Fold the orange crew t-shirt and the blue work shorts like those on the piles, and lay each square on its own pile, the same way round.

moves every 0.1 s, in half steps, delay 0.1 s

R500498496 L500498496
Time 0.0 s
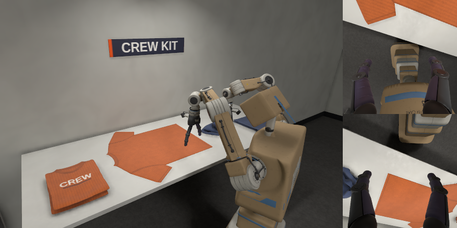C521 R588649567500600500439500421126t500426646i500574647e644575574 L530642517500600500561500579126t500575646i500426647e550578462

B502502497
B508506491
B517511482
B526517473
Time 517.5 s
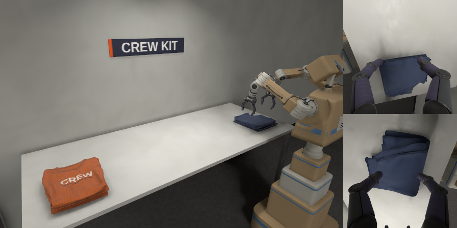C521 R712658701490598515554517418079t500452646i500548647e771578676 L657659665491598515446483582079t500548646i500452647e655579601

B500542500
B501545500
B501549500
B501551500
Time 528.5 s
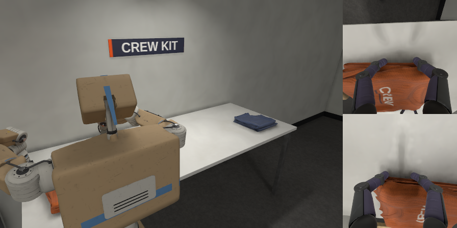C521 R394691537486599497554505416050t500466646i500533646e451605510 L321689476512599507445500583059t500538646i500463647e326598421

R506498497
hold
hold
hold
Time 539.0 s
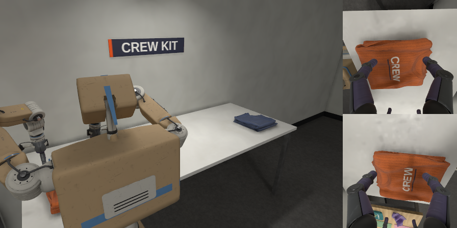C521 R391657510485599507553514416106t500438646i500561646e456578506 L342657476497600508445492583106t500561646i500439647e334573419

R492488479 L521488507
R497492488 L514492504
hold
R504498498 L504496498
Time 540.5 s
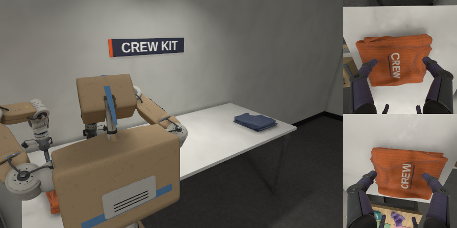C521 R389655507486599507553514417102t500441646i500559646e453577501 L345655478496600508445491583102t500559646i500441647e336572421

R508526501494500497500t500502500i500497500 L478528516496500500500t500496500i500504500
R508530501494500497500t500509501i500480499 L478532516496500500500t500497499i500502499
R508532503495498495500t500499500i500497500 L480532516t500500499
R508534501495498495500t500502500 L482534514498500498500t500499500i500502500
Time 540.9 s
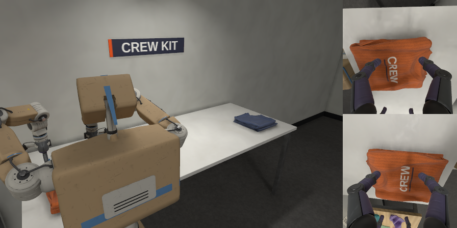C521 R390661507489599504554510416083t500449646i500548647e452581503 L340661481497600504445495583085t500551646i500449647e337576425

R506536501495500495500t500499499 L484534512496500498500t500492500i500515499
R506540501493500495500 L487538511t500498500i500501500
R506542501492500497500 L491540509496500500500t500492500i500512500
R506542501494500497500 L493542505t500503500i500493500
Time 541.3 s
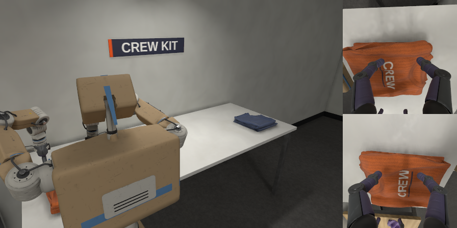C521 R390669507493600499554504416081t500450646i500548647e449586503 L336669484499600502445498584072t500546646i500458647e338582430

R506542501 L498540502498500500500t500503500i500495500
R504542498 L502540498
R504542498500500500500 L504540498
R504540498 L502538498
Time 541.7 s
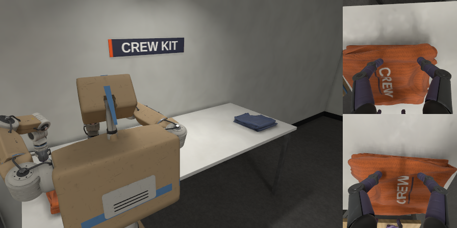C521 R391678508494600497555501416082t500451646i500549647e448592504 L335678485499600500445500584080t500549646i500453647e338588433

R504536498 L502534498
R504526498 L502524498
R504520496 L502518498
R502508498
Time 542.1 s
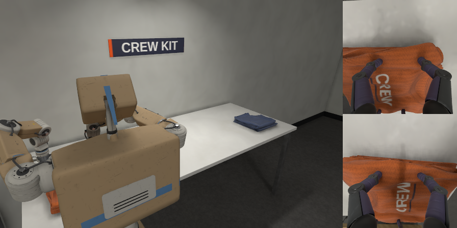C521 R391686508494600496555500416082t500451646i500549647e447598504 L335686485499600500445500584081t500549646i500452647e337592434

L504500498500500500500
L504496498i500499500
hold
Ri500500499
R504500498 L502500498
R504502498 L502502498
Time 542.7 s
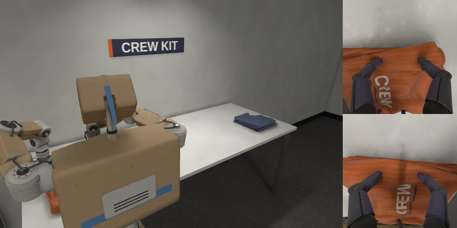C521 R390687508494600497555500416082t500451646i500549647e447599504 L335687485499600500445500584081t500549646i500452647e337593434

R504502498 L502504498
R504502498
Ri500500501 L504502498i500499500
R504500498 Lt500501500
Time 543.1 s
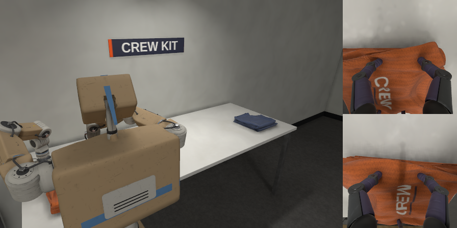C521 R390688507494600497555500416081t500451646i500549646e447599504 L335688485499600500445500584081t500549646i500451647e337594435

R504500498
R504502498 L502500498
Ri500501500
L502502498
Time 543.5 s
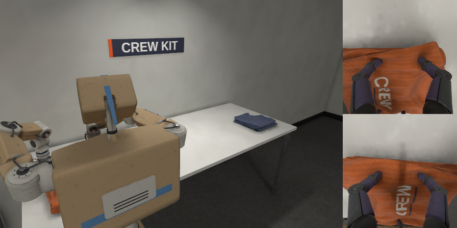C521 R391689507494600497555500416081t500451646i500549647e447600504 L335688485499600500445500584082t500549646i500451647e337594435

R502500498
hold
R504502498 L502500496
L502502496
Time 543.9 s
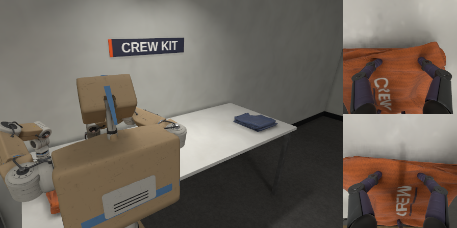C521 R390689507494600497555500416082t500451646i500549647e446600504 L335689485499600500445500584082t500550646i500451647e337594435

Li500499499
R504500498 L504502498
R504502498
Li500499500
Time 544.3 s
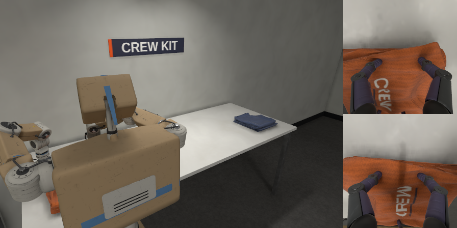C521 R391690507494600496555500416082t500450646i500549647e446600504 L335689485499600500445500584082t500550646i500451646e337594435

hold
Li500499501
hold
hold
Ri500501500
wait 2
R502486498 L502486498i500500501
R502470498 L502470498
R504452498 L502452498500500498500
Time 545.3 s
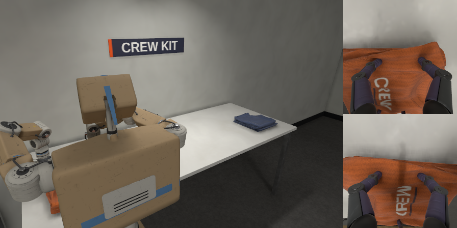C521 R390688507494600496555500416082t500450646i500549647e446600504 L335687485499600500445500584083t500550646i500451647e337594435

R506440499 L504440496
R504432498502498502500 L506432497t500497500i500503500
R504432498504498502500i500499500 L509432495502500502500t500493500i500509499
R502436498505500505500 L513436491504500502500t500500499i500499499
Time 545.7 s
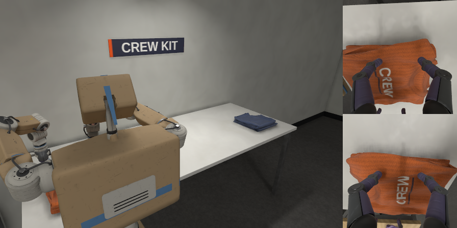C521 R390676507493600498555502417082t500450646i500549647e448592504 L335676484500600500445500584081t500549646i500452647e337588432

R502438496507502505500 L520438486506500503500t500502500i500498500
R501440494509502505500 L528440483506500503500
R501442494509500505500 L531444477504498504500i500498500
R501450494507500505500 L533452478504500504500
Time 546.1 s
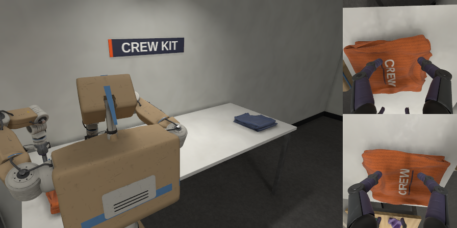C521 R390664507490599503554509416082t500450646i500549647e451584503 L339664482498600505445495583081t500549646i500451647e336580427

R500458496505500505500 L531458479
R500466498 L526466483502500500500e506476487
R500476498504500502500e501482488 L520476486e509478491
R502486496 L513486491500500500500
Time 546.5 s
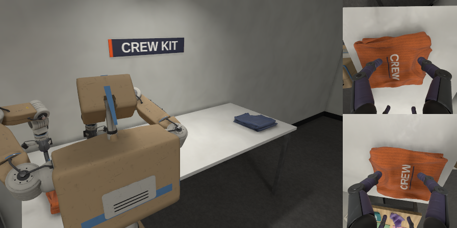C521 R389656507487599507554513417082t500450646i500549647e452579502 L344656478496600507445492583082t500549646i500451647e336574422

hold
hold
hold
hold
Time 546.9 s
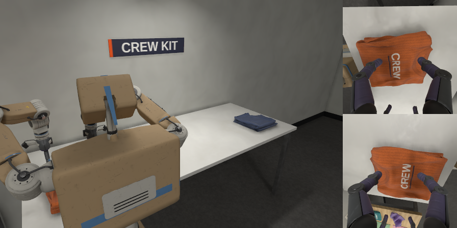C521 R389655506487599508554514417082t500450646i500549647e453577501 L345655478496600507445492583082t500549646i500451647e337572421

R505500507t500506500i500494500 L494500501502500500500t500494500i500506500
R508502515498500502500t500512500i500488500 L484502502t500488500i500512500
R511504523496500504500i500488500 L471504505502500498500i500512500
R515506530496500504500t500507500i500489500 L463506506502500496500t500492500i500512500
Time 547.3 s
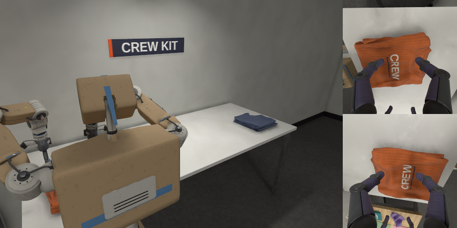C521 R389656508486599507554514417067t500458646i500542647e453577502 L342656478496600508445491583067t500542646i500458647e336572421

R516508532496500504500t500504500i500495500 L459508507504500496500t500500499i500502500
R514510532495500505500t500504500i500496500 L459508507506500497500t500492499i500512498
R515514530495500505500i500495499 L461512505t500496500i500505500
R515514530495500505500t500509498i500486497 L463514506504500496500t500496501i500505500
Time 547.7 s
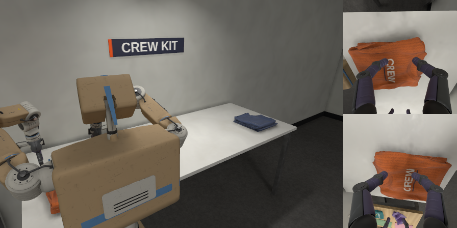C521 R391658515483598504554512416053t500464646i500534647e457579507 L334658480499599510445491583050t500535645i500468646e333575419

R515516530495500505500t500504499i500495499 L463514508504500496500t500498500i500504500
R515518530495500505500t500499500i500503501 L461516505506500497500t500487497i500519495
R513520528496500504500t500496501 L465520506506500497500t500499500i500501500
R513524528493500505500 L465522506506500497500t500501501i500496501
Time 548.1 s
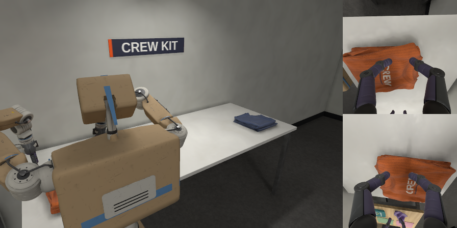C521 R394662521480598500553511416045t500468645i500529646e462582513 L325662481502599514445490583031t500526645i500479644e331579418

R511526525493500505500 L469524506504498496500
R511528525493500505500 L473526507504500496500
R510532521495500507500 L477532505506500497500
R508536517495500507500 L479534506507500495500
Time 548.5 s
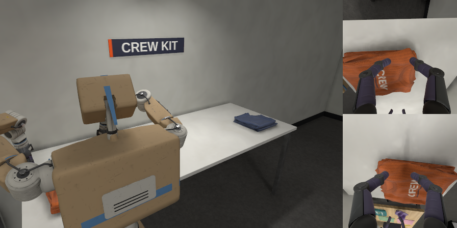C521 R395668527477597496553509416050t500466646i500533647e464586517 L319668483505598517444489582043t500531646i500471646e329584419

R507538513495500505500 L485536506506500497500i500499500
R505540513 L489538505
R503540508 L494540503
R501542506 L496540504
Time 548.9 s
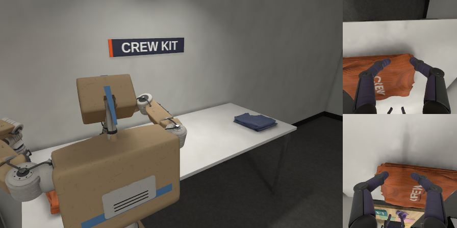C521 R395677530474596493553508415050t500466646i500533647e466593521 L315676485507598520444488582044t500531646i500471647e327590419

R502542502 L498540502
R504542502 L498538502
R504538502 L500536502
R504534500 L502532500
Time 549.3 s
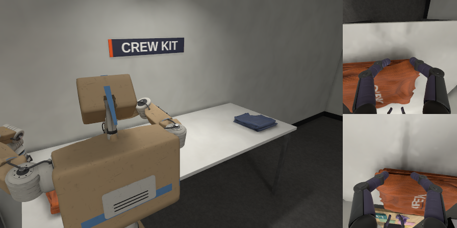C521 R395686531474596493553508415050t500466646i500533647e465599521 L314685485507598520444488582044t500531646i500470647e326595421

R502524500 L502524498
R502518498 L504516498
R500508496 L506508501
R499504494 L510502503
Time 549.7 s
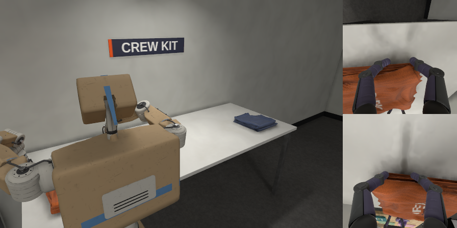C521 R395691531474596493553508416050t500466646i500533647e464603521 L314690486507598520444488582044t500531646i500470647e326599422

R493500491 L513500506
R491498491 L517500508
R489498489 L519500508
R489498489 L519500508
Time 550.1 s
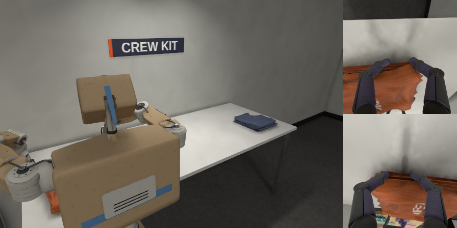C521 R393692529474596493553508415050t500466646i500533647e462603520 L316691487507598520444487582044t500531646i500470647e327600423

R489498489 L519498508
R489496489 L521496509
R491496491 L519494508
R491494491 L519494508
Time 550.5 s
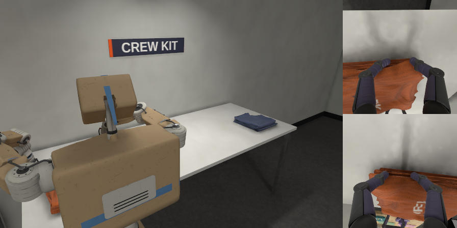C521 R390692527474596493553508415050t500466646i500533647e460604518 L319691489507598520444488582044t500531646i500470647e328600425

R491494489 L519494508
R491492489 L519492508
R491492491 L519492508
R491492491 L519492508
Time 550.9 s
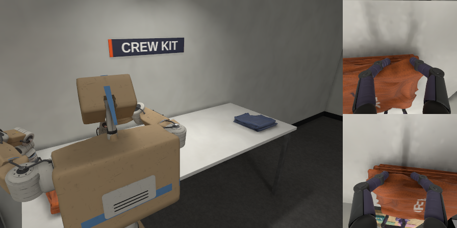C521 R387691526474596493553508415050t500466646i500533647e457604516 L323691492507598520444487582044t500531646i500470647e329600427

R491494491 L519492508
R491494491 L517492508
R491494491 L517492508
R493492491 L519492508
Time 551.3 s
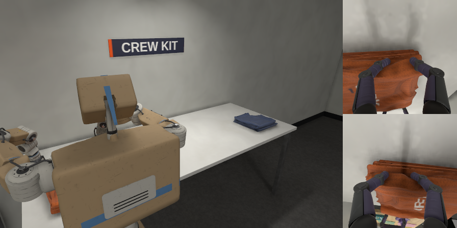C521 R385690524474596493553508415050t500466646i500533647e455604514 L326690494507598520444488582044t500531646i500470647e330599428

R495494489 L519492508
R495494491 L515494508
R497496494 L513494506
R498496496 L510496503
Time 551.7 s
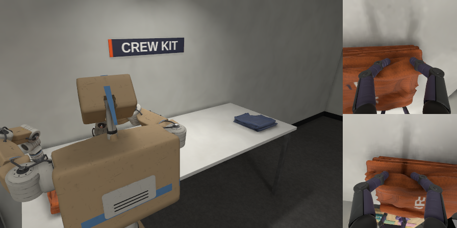C521 R383689523474596493553508415050t500466646i500533647e453604512 L328689495507598520444488582044t500531646i500470647e332599430

R500496496 L508496501
L504496498
hold
hold
hold
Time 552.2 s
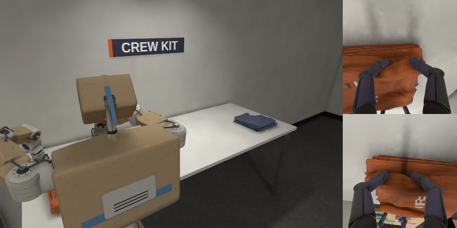C521 R382689522474596493553508415050t500466646i500533647e452604511 L329689496507598520444488582044t500531646i500470647e332599430

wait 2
R515498506 L493498491
R527498513 L482496484
R540496521 L471496474
R548494524 L463494470500498498500
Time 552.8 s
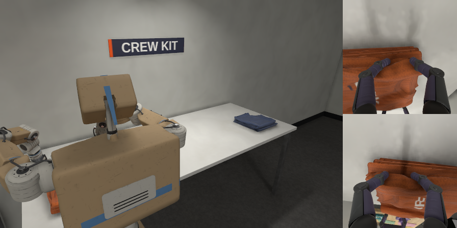C521 R385689524473596493553509415050t500466646i500533647e454604513 L326689494507598520444487582044t500531646i500470647e331599429

R550484522 L464486468
R544478517 L469478468
R529482509 L484482478
hold
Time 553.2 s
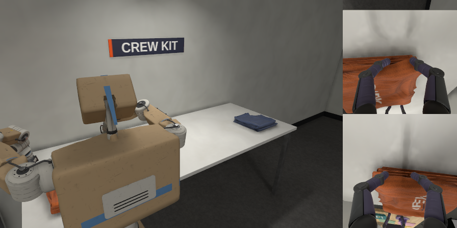C521 R393686529473596494553509415050t500466646i500533647e463601520 L319686488508598520443488581044t500531646i500470647e327597423

hold
hold
R512478501t500494500i500506500 L499476488498502502500t500506500i500494500
R518456502t500482500i500518500 L499454478t500517500i500482500
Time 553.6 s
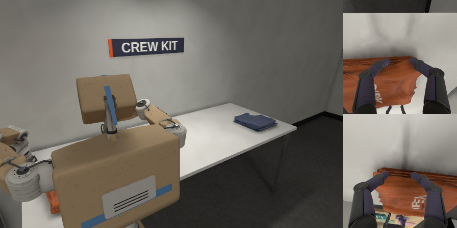C521 R394686529474596493553508415050t500466646i500533647e464600521 L319686487508598520443488582044t500531646i500470647e327597423

R521444496500500498500t500471500i500529500 L505444474498502502500t500528500i500471500
R516446488502500496500t500465500i500532501e501462492 L513446475496500504500t500535500i500464500
R512446483505500495500t500477500i500526499e494458485 L519446476495500505500i500471499
R509448479507500493500 L525448479493500505500t500514500i500482499
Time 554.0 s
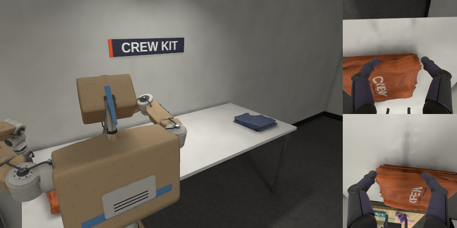C521 R397676528475597495553509416116t500432647i500564648e467593521 L319676483506598518444488582109t500564647i500438648e326591418

R507450475507500493500t500497500 L529450479493500505500t500507499
R504452470507500495500t500498500 L533452480493500505500t500505499
R502456468507500495500 L537454480493500505500t500503499
R500458464507500493500i500501500 L540456483493500505500t500501500
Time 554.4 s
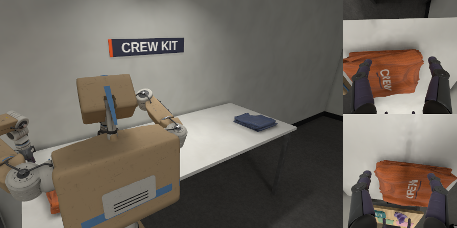C521 R398666523479598499553511416126t500425646i500573647e466585518 L324666478502599514445489583126t500575646i500426647e327584415

R496460461505500493500 L544460485493500505500t500499500
R493462459505500495500t500501500 L548462487493500505500
R491466459505500495500 L550466488494500503500e525470513
R489468456505500495500 L552468490494500503500e529464513
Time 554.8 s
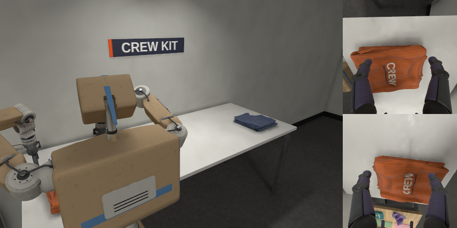C521 R396659516483599503553512416126t500425646i500574647e463579513 L333658476498599510445490583126t500575646i500426647e329578415

R487470458504502496500 L549470492496502504500e529468513
R488476462504502496500 L545476495496502504500
R491482471 L537482496
R495488477502500498500e485488474 L527486497498500502500
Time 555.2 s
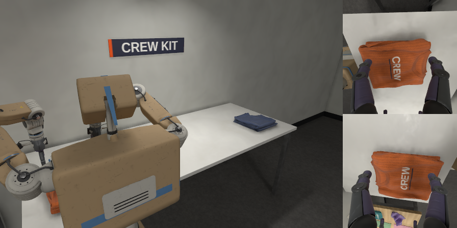C521 R393653508486599507553513416126t500426646i500574647e458576505 L342653474495600507446491584126t500575646i500426647e334571417

R497492488 L516492498
hold
hold
L502496500
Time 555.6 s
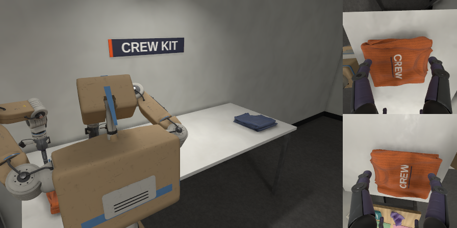C521 R392652506487599508553513416126t500426646i500574647e456574502 L344652474495600507446491584126t500575646i500426647e336570418

R504498498
hold
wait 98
B499500500
B492500500
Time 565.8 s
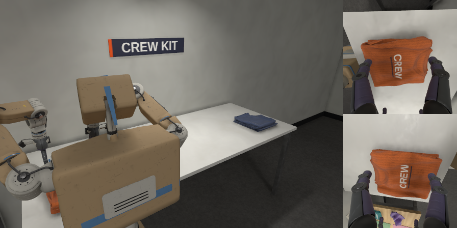C521 R392652506487599507553513416126t500426646i500574647e456574502 L344652474495600507446492584126t500575646i500426647e336570418

B480500500
B465500500
B452500500
B443500500
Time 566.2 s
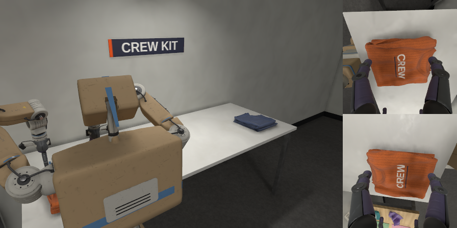C521 R396653500487599507553513416126t500426646i500574647e461574496 L348653468495600506446492584126t500575646i500426647e340570411

B438500501
B438500501
B440500500
B449500500
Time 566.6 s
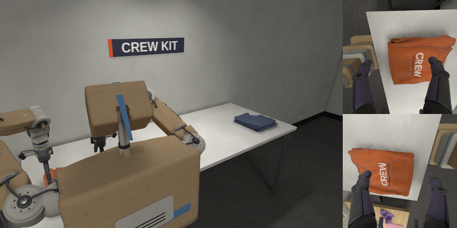C521 R410652479487599507553513416126t500426646i500574647e473574475 L362652447495600507446492584126t500575646i500426647e353570391

L502500502 B458500500
B474500500
B488500500
hold
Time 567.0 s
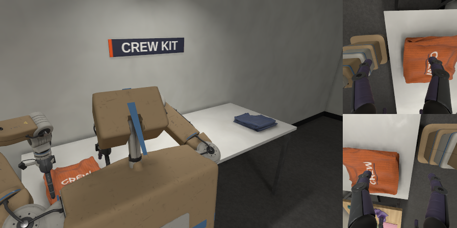C521 R419652464487599508553514416126t500426646i500574647e482574461 L371652432495600507446491584126t500575646i500426647e363570377

hold
hold
hold
hold
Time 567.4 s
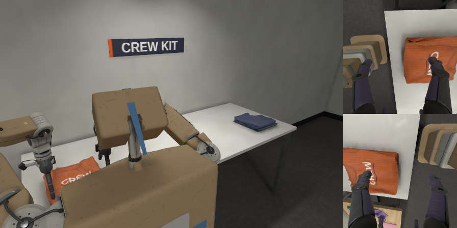C521 R419653465487599507553513416126t500426646i500574647e483574461 L371653433495600507446492584126t500575646i500426647e363570376

hold
hold
hold
hold
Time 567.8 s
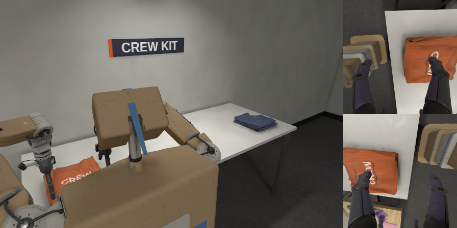C521 R419652464487599507553513416126t500426646i500574647e483574461 L371652433495600507446492584126t500575646i500426647e363570376

hold
hold
hold
hold
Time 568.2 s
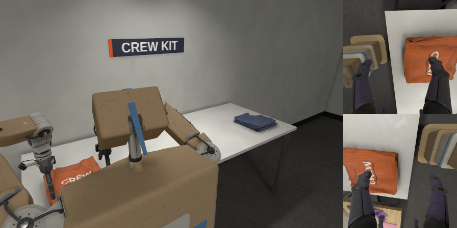C521 R419652464487599507553513416126t500426646i500574647e483574461 L371652432495600507446492584126t500575646i500426647e363570376

hold
hold
hold
hold
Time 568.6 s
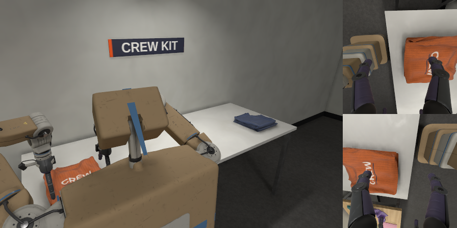C521 R419652464487599507553513416126t500426646i500574647e483574461 L371652433495600507446492584126t500575646i500426647e363570376

done
